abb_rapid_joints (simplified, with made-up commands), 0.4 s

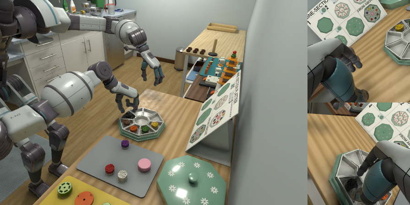R joints 92 26 -76 113 -142 77 -127, 665 117 72, 1 1 -100, 87 50 1, 22, tips 22 28 153, 23 85 155, 9 55 83. L joints 79 74 -51 119 60 -63 36, 678 357 136, -1 0 -100, -98 17 1, 59, tips 21 -18 153, 33 -98 154, 9 -98 154. Torso joints 402. Base. Camera 1071 -577 647, -31 78 -55, 92 39 5
T_ROB_R: MoveAbsJ [92.2,25.8,-75.6,113.0,-142.1,76.9,-127.1], v10, fine, tool0;
T_ROB_R: g_MoveTo 21.7;
T_ROB_R: Set_thumb [21.8,28.0,153.2];
T_ROB_R: Set_index [22.7,85.2,155.0];
T_ROB_R: Set_middle [8.6,55.1,82.7];
T_ROB_L: MoveAbsJ [78.8,73.9,-51.5,119.3,59.7,-63.0,35.6], v10, fine, tool0;
T_ROB_L: g_MoveTo 59.5;
T_ROB_L: Set_thumb [21.2,-18.1,153.0];
T_ROB_L: Set_index [33.3,-97.5,154.3];
T_ROB_L: Set_middle [8.9,-98.4,154.3];
Set_torso [402.4];
Set_base [0.0,0.0,0.0];

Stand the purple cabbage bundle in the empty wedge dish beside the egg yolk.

T_ROB_R: MoveAbsJ [92.8,34.6,-72.5,112.9,-135.9,72.0,-134.4], v300, fine, tool0;
T_ROB_R: g_MoveTo 27.7;
T_ROB_R: Set_thumb [20.9,24.7,153.2];
T_ROB_R: Set_index [21.7,91.2,155.0];
T_ROB_R: Set_middle [8.6,54.5,91.3];
T_ROB_L: MoveAbsJ [78.7,73.9,-51.5,119.3,59.7,-62.9,35.6], v10, fine, tool0;
T_ROB_L: g_MoveTo 59.8;
T_ROB_L: Set_thumb [21.3,-17.8,153.1];
T_ROB_L: Set_index [33.3,-97.7,154.3];
T_ROB_L: Set_middle [8.9,-98.5,154.3];
Set_base [0.1,0.0,0.0];
